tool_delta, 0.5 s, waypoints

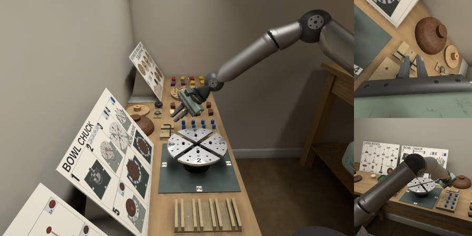R -19 469 823, -70 72 4, -53 -55 64, 14. Base. Camera 556, -1 50 87, 100 2 0

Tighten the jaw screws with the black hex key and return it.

R467492539527495423500 B500500500
